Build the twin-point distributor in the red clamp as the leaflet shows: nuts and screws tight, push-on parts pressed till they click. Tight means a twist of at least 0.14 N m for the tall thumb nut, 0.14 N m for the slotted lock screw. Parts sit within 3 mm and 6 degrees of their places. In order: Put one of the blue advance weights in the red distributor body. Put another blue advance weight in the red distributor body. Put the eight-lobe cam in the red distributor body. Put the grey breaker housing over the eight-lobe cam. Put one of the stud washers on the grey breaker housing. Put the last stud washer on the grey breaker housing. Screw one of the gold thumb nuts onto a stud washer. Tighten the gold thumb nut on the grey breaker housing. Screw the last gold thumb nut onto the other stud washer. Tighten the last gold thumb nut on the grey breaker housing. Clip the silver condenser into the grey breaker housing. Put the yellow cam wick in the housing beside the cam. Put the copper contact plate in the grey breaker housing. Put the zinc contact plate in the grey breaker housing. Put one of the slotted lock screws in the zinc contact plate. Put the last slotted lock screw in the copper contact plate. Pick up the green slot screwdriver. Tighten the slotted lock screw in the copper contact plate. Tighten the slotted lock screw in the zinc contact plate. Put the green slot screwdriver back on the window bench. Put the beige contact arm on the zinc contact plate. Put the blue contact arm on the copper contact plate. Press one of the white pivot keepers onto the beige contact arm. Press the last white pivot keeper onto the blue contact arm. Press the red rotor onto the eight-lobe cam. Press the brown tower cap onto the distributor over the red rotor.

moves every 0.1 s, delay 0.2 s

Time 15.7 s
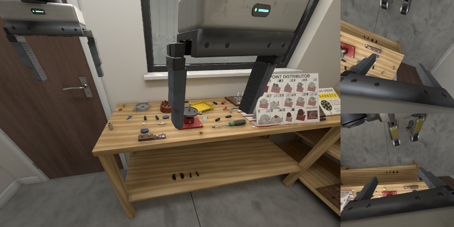C531 R515523286500600500405500470110e586483286 L440517320500600500405500470110e420478252 E482531

hold
B500500496
B500500486
B500500471
R501500500 B500500457
L502500501 B500500445
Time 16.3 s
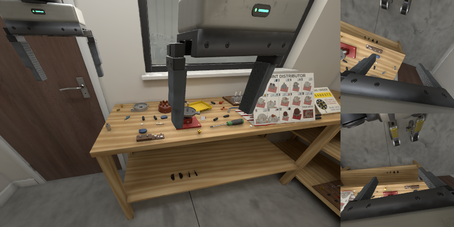C531 R515523286500600500405500470110e585483287 L440517320500600500405500470110e420478252 E482531

B500500436
R501500500 B500500429
B500500426
B500500425
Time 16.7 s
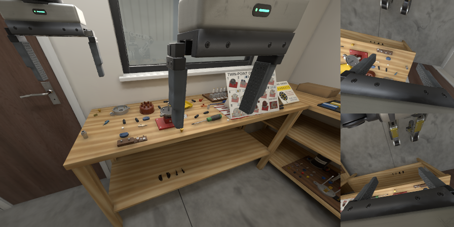C531 R516523285500600500405500470110e584483288 L440517320500600500405500470110e419478251 E482531

B500500427
B500500433
B500500441
B500500452
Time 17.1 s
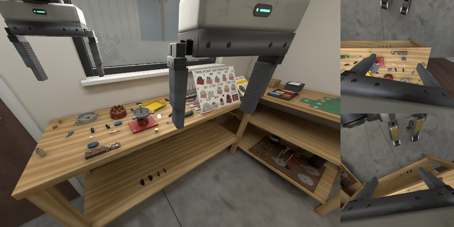C531 R516523285500600500405500470110e584484288 L440517320500600500405500470110e419478251 E482531

B500500464
R499500500 B500500479
L499500499 B501500492
L498500499 B508500500
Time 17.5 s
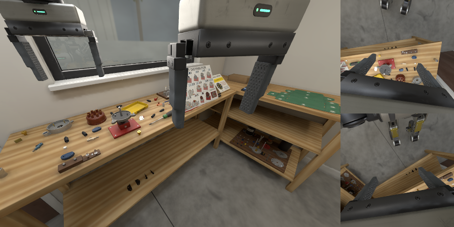C531 R516523285500600500405500470110e586484287 L440517320500600500405500470110e420478252 E482531

R499500500 B520500501
B534500500
B545500500
B554500500
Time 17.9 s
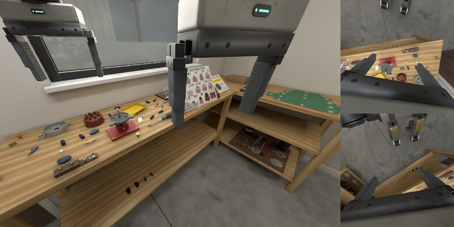C530 R515523285500600500405500470110e586484285 L440517320500600500405500470110e420478251 E482531

B560500500
B564500500
B565500501
B564500501
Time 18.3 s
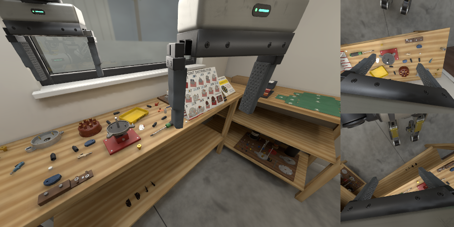C531 R515523285500600500405500470110e587483283 L440517320500600500405500470110e421478249 E482531

B559500500
B552500500
B543500500
B532500500
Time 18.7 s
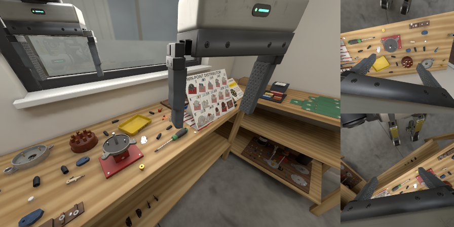C531 R515523285500600500405500470110e587483283 L440517320500600500405500470110e421478249 E482531

B520500500
B508500502
B500500513
B498500530
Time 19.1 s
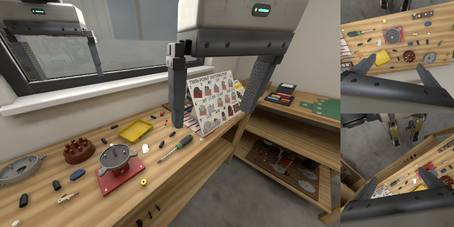C531 R515523285500600500405500470110e586483285 L440517320500600500405500470110e420478252 E482531

L499500499 B500500544
R498500501 B501500548
B501500539
B500500521
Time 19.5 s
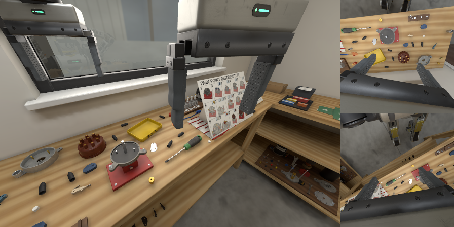C531 R515523285500600500405500470110e587483285 L440517320500600500405500470110e420478254 E482531

hold
R502500500
hold
R500500500
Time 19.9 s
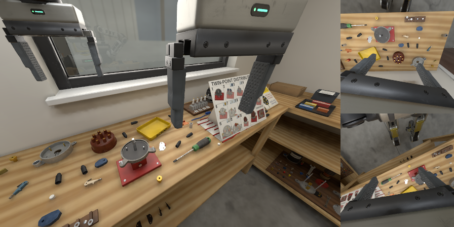C531 R515523286500600500405500470110e586483286 L440517320500600500405500470110e420478252 E482531

hold
hold
L498516500500497500460e489506501
L495532501500493500460e481510501
L492546502500490500467
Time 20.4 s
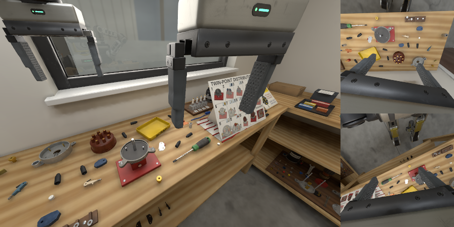C531 R515523285500600500405500470110e586483286 L440517320500600500405500469105e420478252 E482531

L492552502500488500500e477516503
L492556501500487500500e477519505
R500500500 L491556502500487500500e478523507
L491556502500488500500
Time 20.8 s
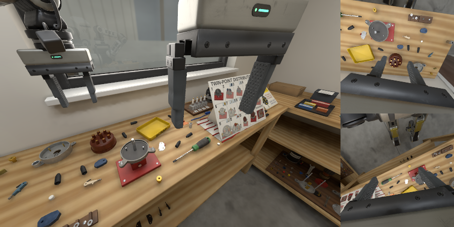C531 R515523286500600500405500470110e586483286 L437537320500600500411500455056e411483253 E482531

L491556502500488500500e483524509
L491556501500488500500e484525509
L491556501500488499500e484529510
L491555502500487500500e486530509
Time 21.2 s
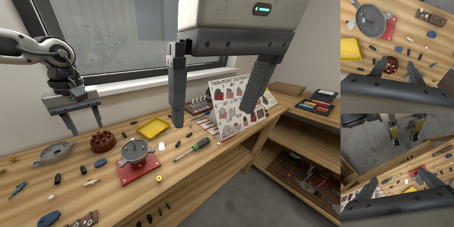C531 R515523285500600500405500470110e586484286 L433561321500600500420499439056e403493257 E482531

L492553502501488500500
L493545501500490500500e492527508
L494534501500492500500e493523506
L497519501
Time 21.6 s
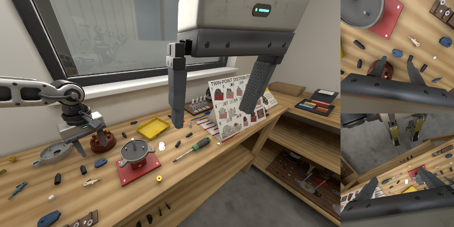C531 R515523285500600500405500470110e586483286 L430584322500600500432500426056e398505261 E482531

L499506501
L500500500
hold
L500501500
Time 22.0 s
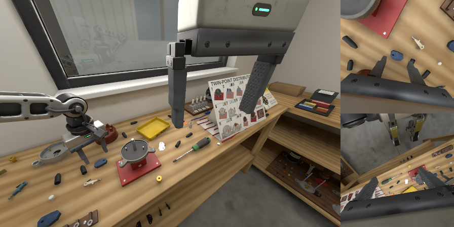C531 R515523285500600500405500470110e586483286 L429591322500600500437500423056e396511263 E482531

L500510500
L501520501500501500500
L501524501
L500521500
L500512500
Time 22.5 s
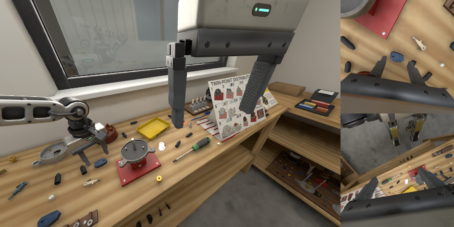C531 R515523285500600500405500470110e586483286 L429595322500600500436500423056e396513264 E482531

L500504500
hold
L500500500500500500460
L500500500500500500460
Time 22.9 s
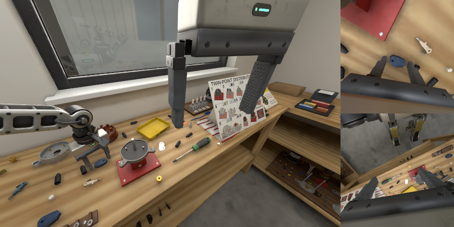C531 R515523285500600500405500470110e586483286 L429601322500600500436500423056e396516265 E482531

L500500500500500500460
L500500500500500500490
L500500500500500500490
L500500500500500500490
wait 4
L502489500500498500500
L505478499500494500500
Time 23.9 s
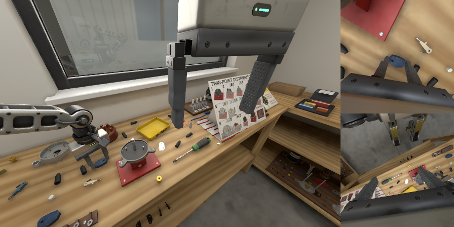C531 R515523285500600500405500470110e586483286 L429601322500600500436500423044e396516265 E482531

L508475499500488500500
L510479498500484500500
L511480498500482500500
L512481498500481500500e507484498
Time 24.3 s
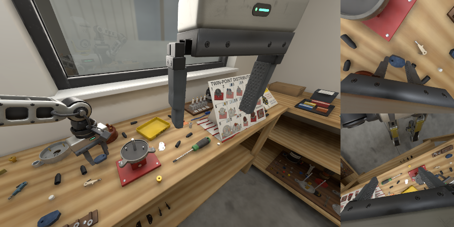C531 R515523285500600500405500470110e586483286 L431593322500600500446500416044e397512264 E482531

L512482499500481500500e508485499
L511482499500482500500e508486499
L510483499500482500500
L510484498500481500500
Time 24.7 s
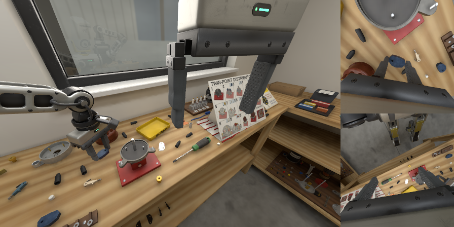C531 R515523285500600500405500470110e586483286 L436585321500600500471500404044e399506264 E482531

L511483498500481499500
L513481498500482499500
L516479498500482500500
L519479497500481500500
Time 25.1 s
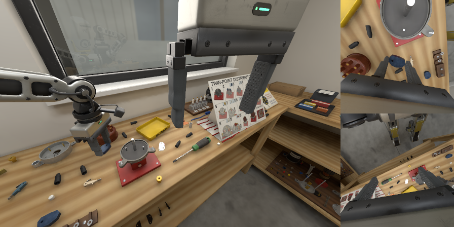C531 R515523285500600500405500470110e586483286 L441578320501600500498500400044e402501263 E482531

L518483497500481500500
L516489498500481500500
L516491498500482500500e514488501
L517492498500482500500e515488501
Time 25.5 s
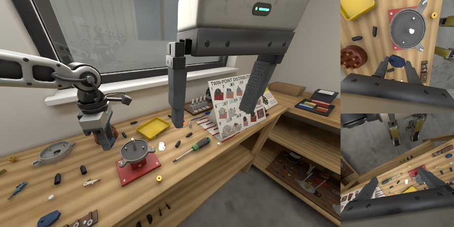C531 R515523285500600500405500470110e586483286 L448570319500600500525500403044e407496263 E482531

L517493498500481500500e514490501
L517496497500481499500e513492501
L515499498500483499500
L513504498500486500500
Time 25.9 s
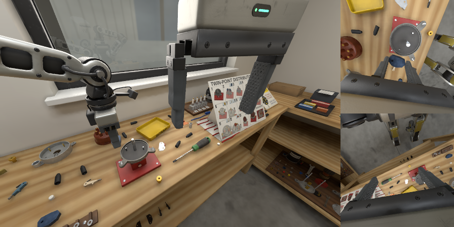C531 R515523285500600500405500470110e586483286 L455568318500600500551500414044e413491263 E482531

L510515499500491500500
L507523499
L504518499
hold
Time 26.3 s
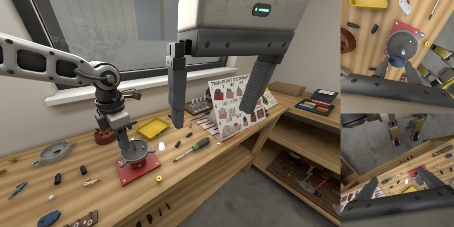C531 R515523285500600500405500470110e586483286 L460572318500600501565500424044e417490265 E482531

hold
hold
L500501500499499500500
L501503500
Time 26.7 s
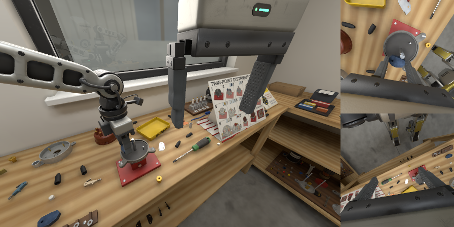C531 R515523285500600500405500470110e586483286 L461575317501600501565500424044e418492266 E482531

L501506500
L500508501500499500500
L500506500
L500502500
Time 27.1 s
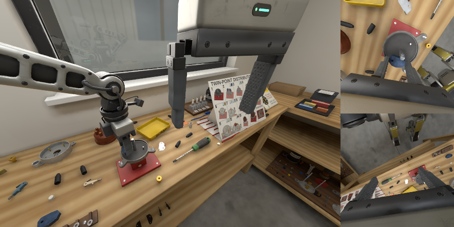C531 R515523285500600500405500470110e586483286 L461576317501600500566499425044e418492267 E482531

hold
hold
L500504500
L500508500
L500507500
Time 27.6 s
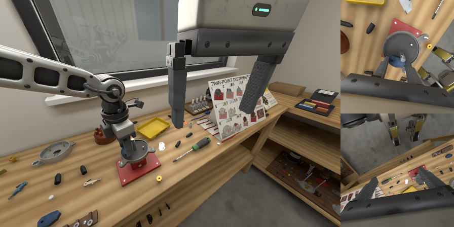C531 R515523285500600500405500470110e586483286 L461578318501600500566499425044e418493267 E482531

L500503500500500500510
L500500500500500500507
hold
L500500500
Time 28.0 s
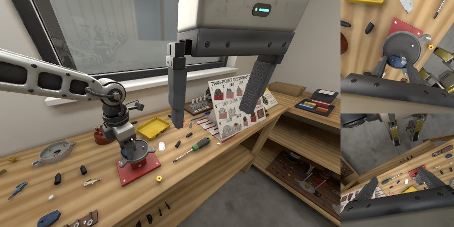C531 R515523285500600500405500470110e586483286 L461580318501600500566499425054e418494268 E482531

L500498499
L498488497500503500500
L494477495500506500505
L488477490500511500500
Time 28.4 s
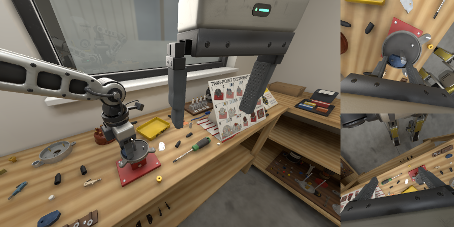C531 R515523285500600500405500470110e586483286 L461579317501600500566499425051e418494268 E482531

L483483486500517500500e483491482
L481488484500520500500e481494482
L481490483500520501500
L481495483500519500500
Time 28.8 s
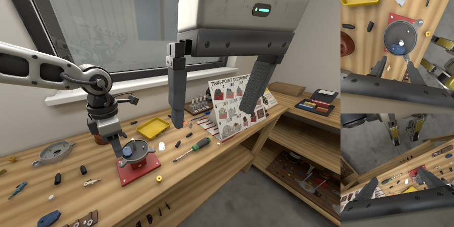C531 R515523285500600500405500470110e586483286 L455571313501600500550500413056e413490262 E482531

L480500483500519500500
L480505483500520500500
L480510482500520500500
L477516480499520500500
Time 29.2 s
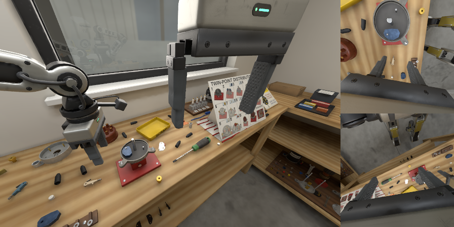C531 R515523285500600500405500470110e586483286 L447569306501600500523500403056e403490255 E482531

L475519478499519501500
L477517480500519501500e474520483
L481514483500520500500
L483512486500520500500
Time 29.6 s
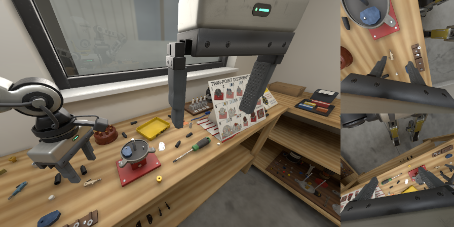C531 R515523285500600500405500470110e586483286 L437576297500600500494500400056e393495248 E482531

L484512486500519500500e483517486
L484512486500519500500e482522485
L483513485500520500500
L482513484500520500500
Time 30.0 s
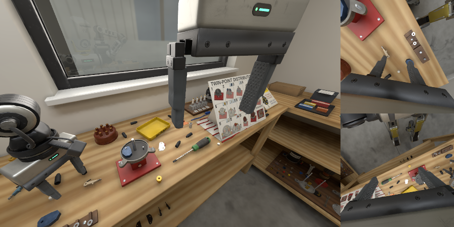C531 R515523285500600500405500470110e586484286 L430581291500600500466500406056e384503241 E482531

L482513484500519500500e485523479
L482514484500519500500e486523478
L481514484499519501500e488520478
L484512486500516501500e492516481
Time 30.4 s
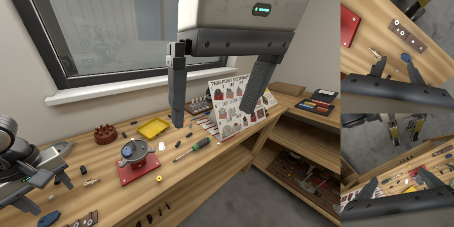C531 R515523285500600500405500470110e586483286 L422587284501600500440501420056e377512233 E482531

L488509489500512500500e494515484
L494505494500507500500e497511492
hold
hold
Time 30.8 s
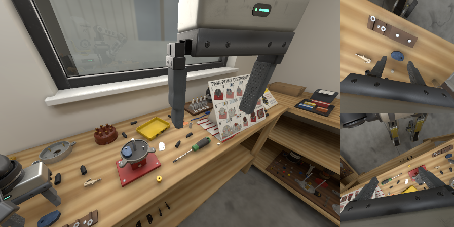C531 R515523285500600500405500470110e586483286 L416591279500600500424500434056e373520224 E482531

L500510500500501500500
L499521500500503500500
L500525500
L500521500500501500500
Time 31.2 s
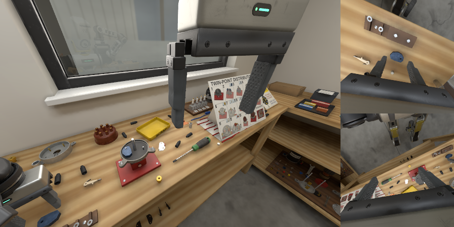C531 R515523285500600500405500470110e586483286 L416594279500600500423500436056e372522224 E482531

L500512500
hold
hold
L500500500500500500460
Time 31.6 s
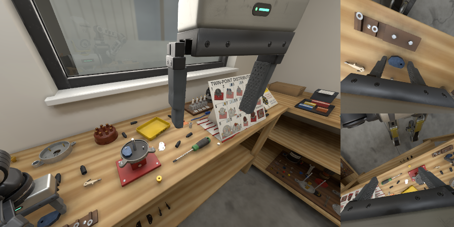C531 R515523285500600500405500470110e586483286 L416601279500600500422500438056e372524226 E482531

L500500500500500500460
L500500500500500500460
L500500500500500500490
L501500500500500500490
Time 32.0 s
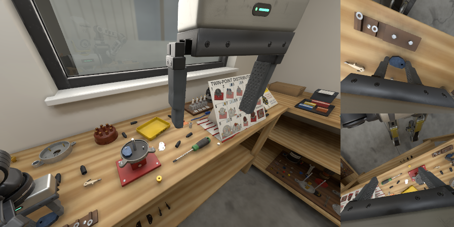C531 R515523285500600500405500470110e586483286 L416601279500600500422500438044e372525226 E482531

L500500500500500500490
L500500500
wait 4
L504488504500497500500
L510476508500493500500
L517472514500487500500
L523476519500483500500e511480527
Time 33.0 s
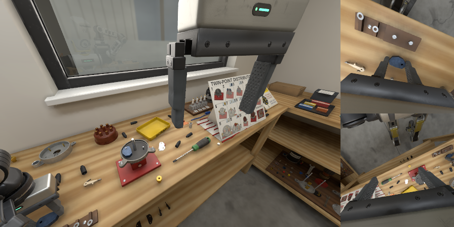C531 R515523285500600500405500470110e586483286 L417600279500600500423500436044e373524226 E482531

L526478522500481500500
L526478522500480500500
L526478521500480500500
L525479521500480500500
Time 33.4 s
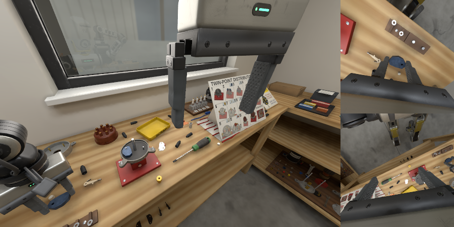C531 R515523285500600500405500470110e586483286 L426589286500600500439500421044e377516236 E482531

L525479521500480499500
L525479521501481499500
L524480520501481500500e522483521
L524480519500480500500e523483520
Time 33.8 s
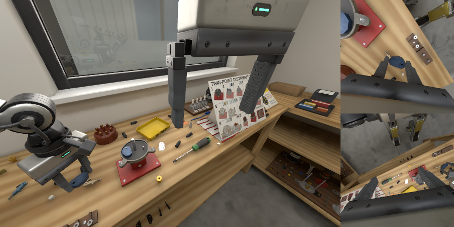C531 R515523285500600500405500470110e586483286 L436580295500600499465499406044e384510248 E482531

L526479521500480500500e525484520
L527477523500481500500
L527477523500481500500
L527477522501480500500
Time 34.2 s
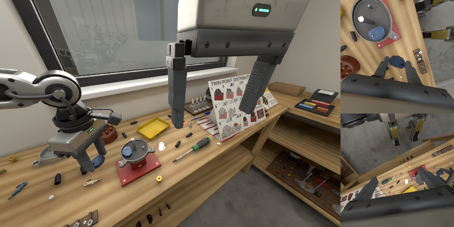C531 R515523285500600500405500470110e586483286 L447571304500600500494500400044e394504257 E482531

L526479521501480500500
L524481520500481500500
L522485518500481499500
L520490517500480499500
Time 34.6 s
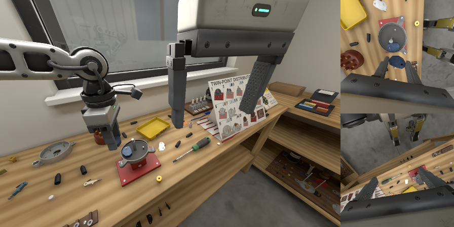C531 R515523285500600500405500470110e586483286 L459562313500600500523500403044e406498264 E482531

L520499517500480500500
L520510517500481500500e525500512
L516523513501484500500e518505511
L509532507501487500500e510510510
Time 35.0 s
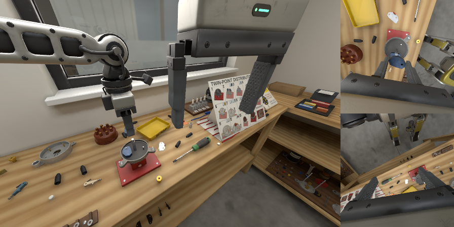C531 R515523285500600500405500470110e586483286 L468558321501600499550499413044e417497270 E482531

L503535503500492500500
L501532501
L501520501
hold
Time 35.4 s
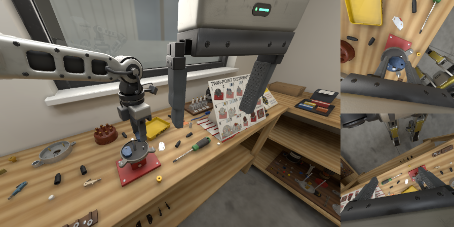C531 R515523285500600500405500470110e586483286 L472570325501600500566499425044e423500274 E482531

hold
hold
L500501500501501500500
L500503500
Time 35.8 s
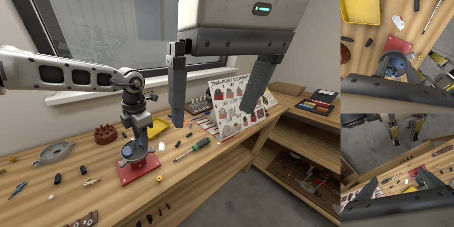C531 R515523285500600500405500470110e586483286 L473575325501600500566500425044e423503275 E482531

L500506500
L500508500
hold
L500502500
